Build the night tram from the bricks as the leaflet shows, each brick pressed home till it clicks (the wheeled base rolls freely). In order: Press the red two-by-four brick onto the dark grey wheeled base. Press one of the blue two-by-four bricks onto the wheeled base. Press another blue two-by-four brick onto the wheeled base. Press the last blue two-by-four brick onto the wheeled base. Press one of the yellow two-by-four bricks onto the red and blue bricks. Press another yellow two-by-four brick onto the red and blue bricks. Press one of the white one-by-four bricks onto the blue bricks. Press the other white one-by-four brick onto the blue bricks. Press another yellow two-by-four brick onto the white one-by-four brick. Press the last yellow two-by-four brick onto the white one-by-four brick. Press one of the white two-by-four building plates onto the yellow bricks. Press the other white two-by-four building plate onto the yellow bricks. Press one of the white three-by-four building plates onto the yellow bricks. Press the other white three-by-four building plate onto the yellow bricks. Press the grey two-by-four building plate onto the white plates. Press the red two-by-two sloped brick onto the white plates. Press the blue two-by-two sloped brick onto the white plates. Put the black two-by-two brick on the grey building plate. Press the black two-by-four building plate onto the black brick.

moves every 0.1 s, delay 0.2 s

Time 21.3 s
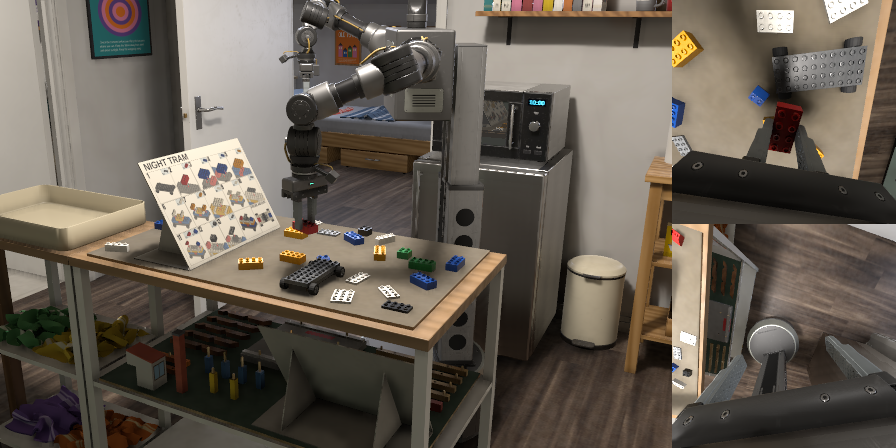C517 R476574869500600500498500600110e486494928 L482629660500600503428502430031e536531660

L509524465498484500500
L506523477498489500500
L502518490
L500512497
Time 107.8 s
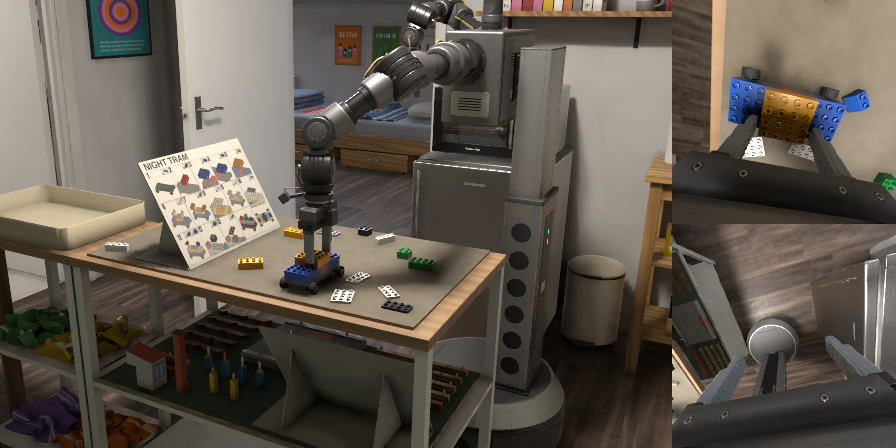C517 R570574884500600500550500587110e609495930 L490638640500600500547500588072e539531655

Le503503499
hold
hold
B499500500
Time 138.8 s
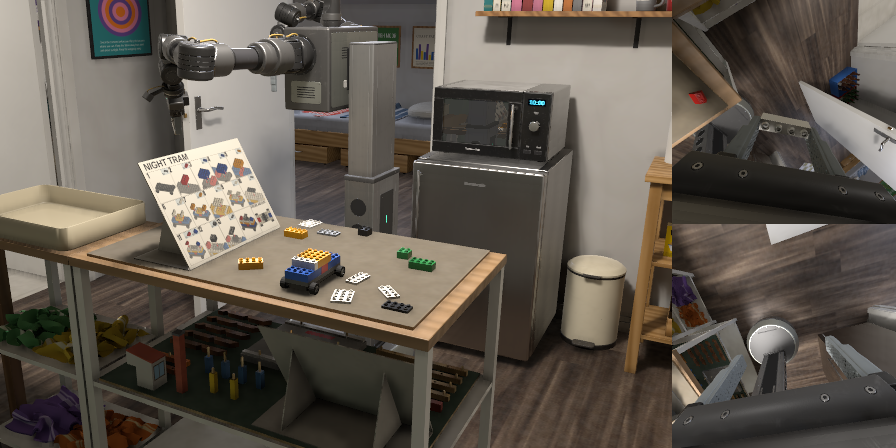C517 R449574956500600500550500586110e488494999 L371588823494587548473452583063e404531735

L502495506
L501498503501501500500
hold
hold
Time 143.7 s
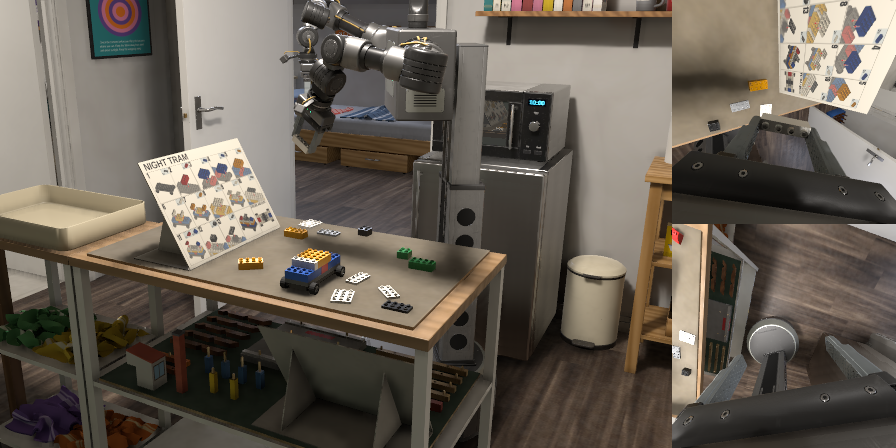C517 R477574869500600500498500600110e487494929 L478585718469586540437450560063e551531658

L506525462495493496500
L508531454493491495500
L510535448492490494500
L511537443491490493500
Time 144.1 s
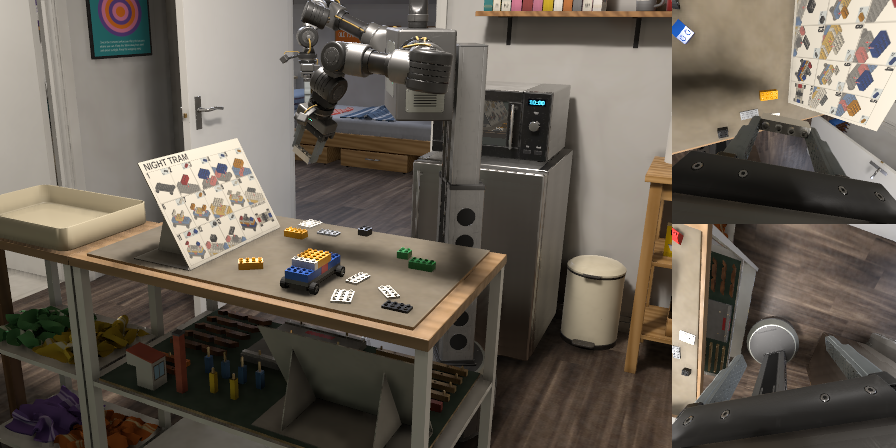C517 R477574869500600500498500600110e487494929 L480592708470589534432455557063e555531657

L513538440490491492500
L513538439489492491500
L514537439489494490500
L514536440490495490500
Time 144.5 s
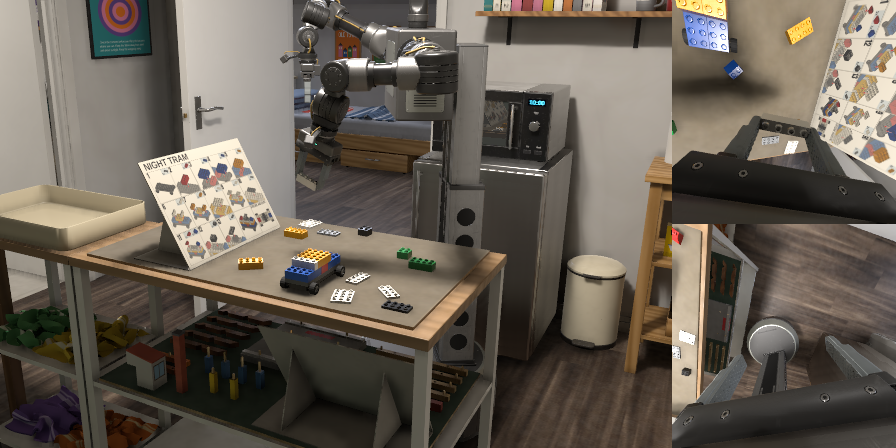C517 R477574869500600500498500600110e487494929 L484607686475595520421468552063e559532657

L514534444491496489500
L513532451492497488500
L511529464494499489500
L508527477496500491500
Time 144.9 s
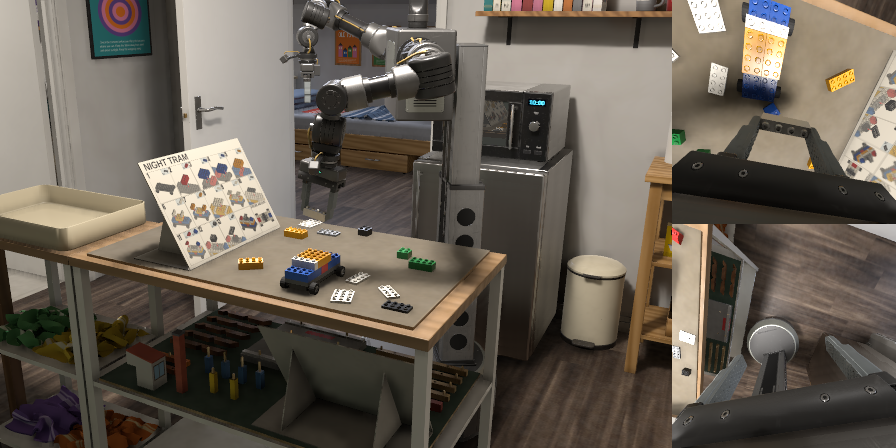C517 R477574869500600500498500600110e487494929 L489622662487599506414486549063e555534657

L504521490
L501514498
L500507501
hold
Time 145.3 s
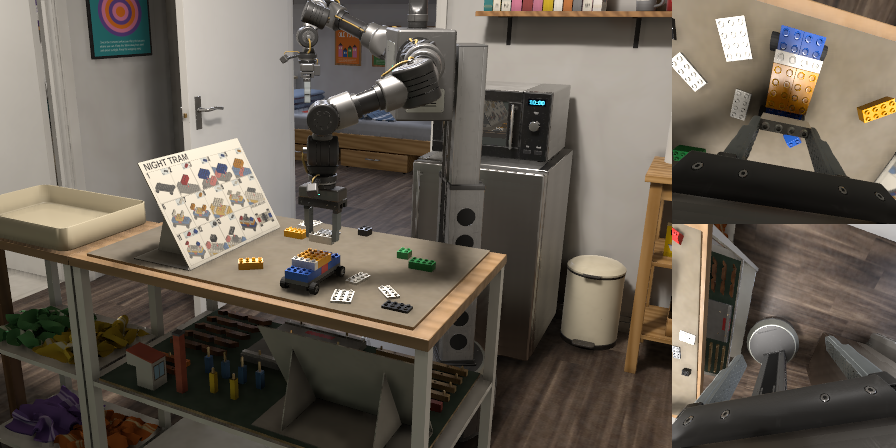C517 R477574869500600500498500600110e487494929 L492633651500600500413500549063e547539659

hold
L500499501
hold
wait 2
L500500500
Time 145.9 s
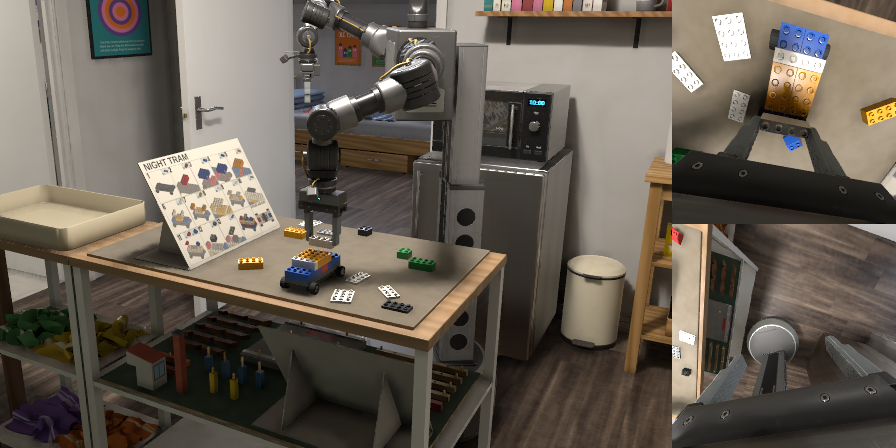C517 R477574869500600500498500600110e487494929 L492634652500600500413500549063e547539659

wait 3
L501505500
L501511501500501499500
L500513500
L498512499
L499509499e496500501
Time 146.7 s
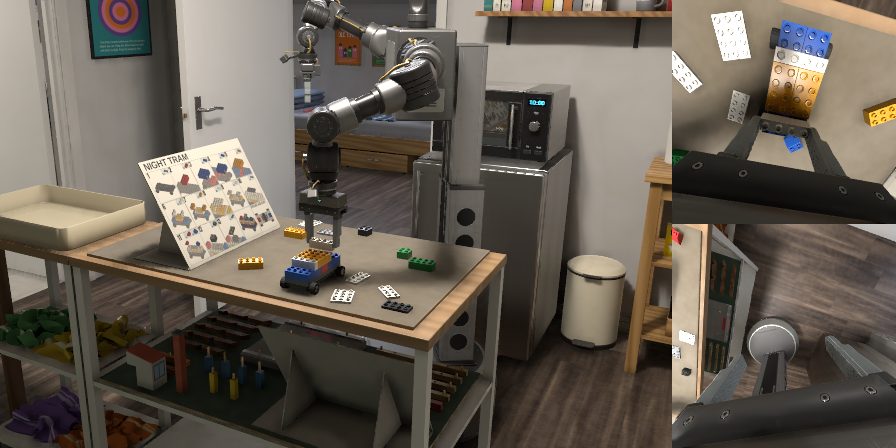C517 R477574869500600500498500600110e487494929 L493636652500600500413500549063e546540659

L499507500
L501503500
L503501499
hold
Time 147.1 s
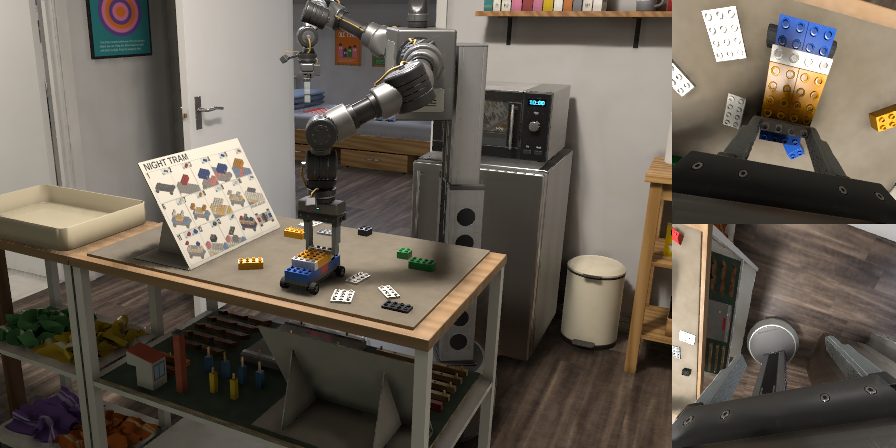C517 R477574869500600500498500600110e487494929 L492641651501600500413500549063e544541660

L500501499
L499504500
L499507501
L499509501
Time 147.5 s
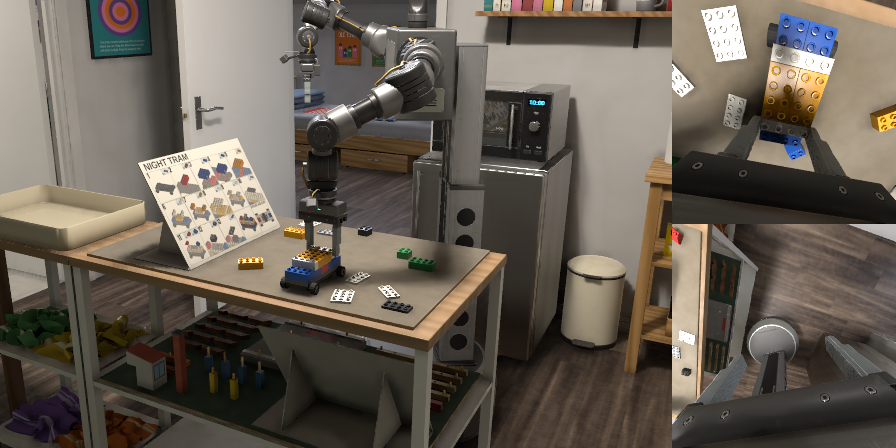C517 R477574869500600500498500600110e487494929 L492641651500600500413500550063e544541659

L499510500
L499509500
L499508500
L499504500
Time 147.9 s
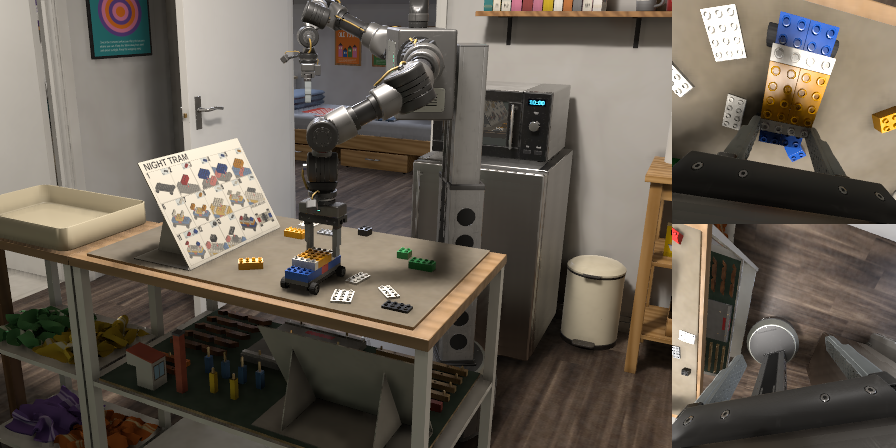C517 R478574870500600500498500600110e486494928 L493642651500600500413501550063e543542660

L499501499
L499500499
hold
hold
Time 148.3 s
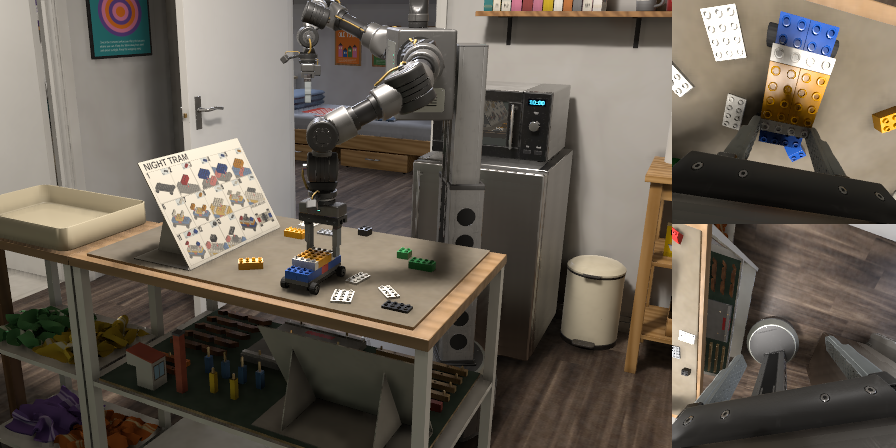C517 R477574869500600500498500600110e487494929 L492642651500600500413501550063e544541660

hold
L499500501500500500510
L499500500500500500509
hold
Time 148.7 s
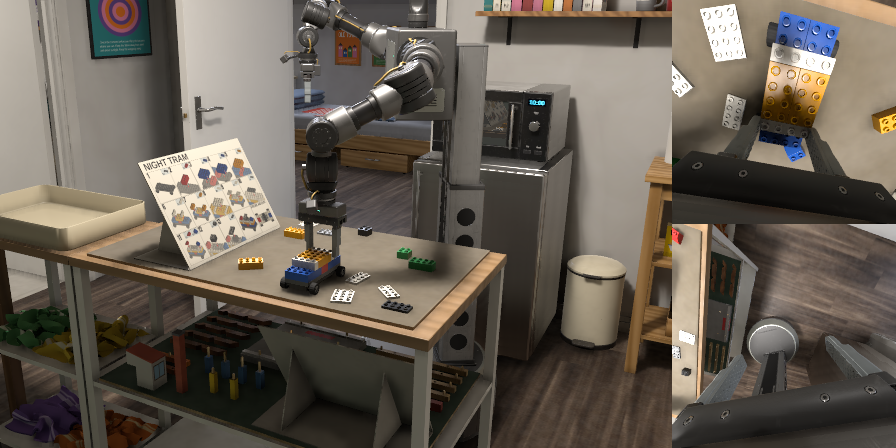C517 R477574869500600500498500600110e487494929 L492642651501600500413501549063e544541660

hold
hold
L501496500
L501491500
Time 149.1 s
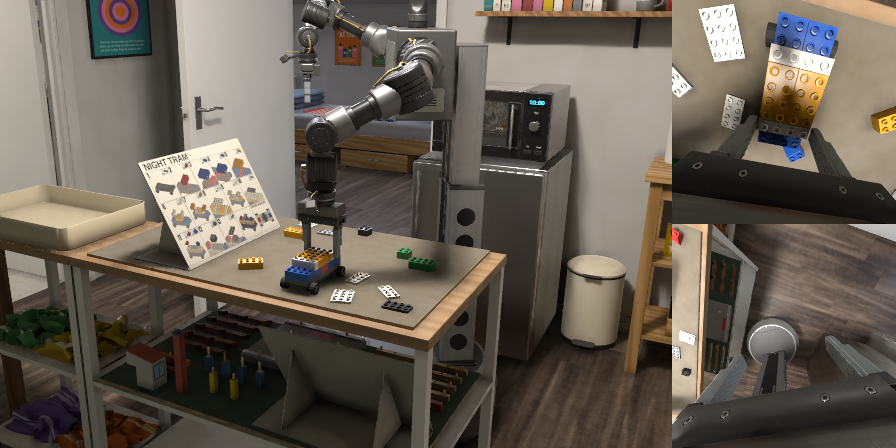C517 R477574869500600500498500600110e487494929 L492642651501600500413501549072e544542660

L499481501
L498472501500500501507
L492471503500497500500
L486476505500494500500
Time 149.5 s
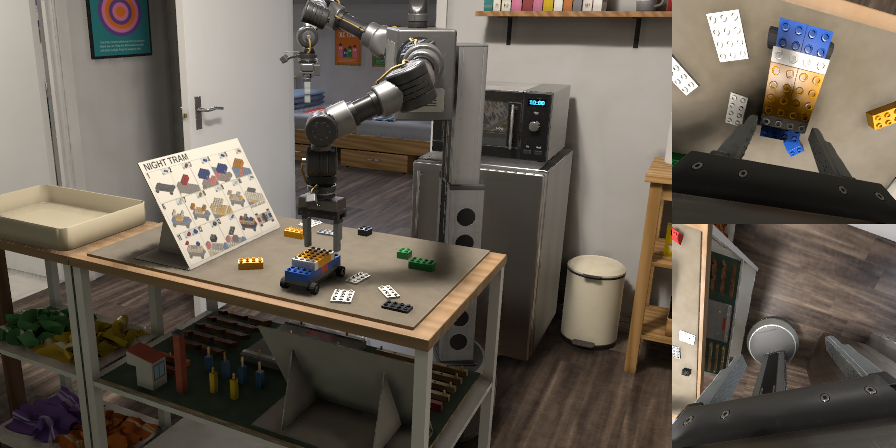C517 R477574869500600500498500600110e487494929 L492637651500600500413500549072e545540659

L474485509500490500500
L465494510500486500500
L453499514500482500500
L446502517500478499500e447508519
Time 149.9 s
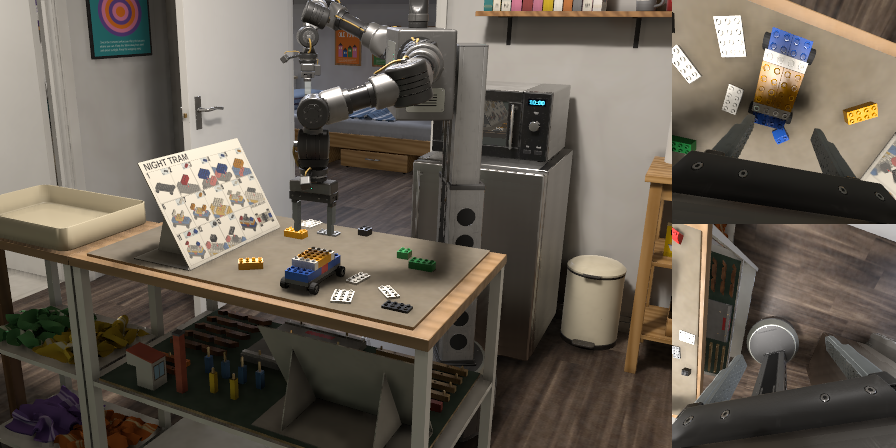C517 R477574869500600500498500600110e487494929 L483628654500600500407500537079e539539660

L442508519500477499500e440507525
L443515519500477500500e439504529
L450523516499480500500e446509533
L457530512499483501500e451517534
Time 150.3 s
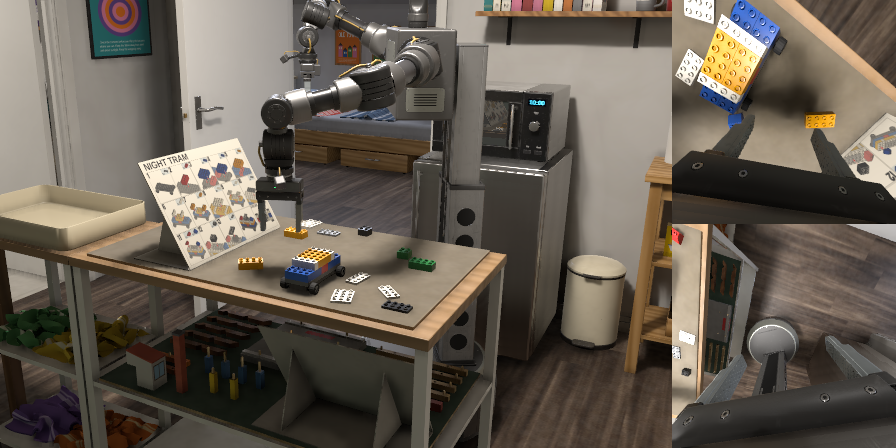C517 R477574869500600500498500600110e487494929 L463630661501600500401501511079e522542667

L469534509500487500500
L478533506500491500500
L488525504499495501500
L495517501499498501500
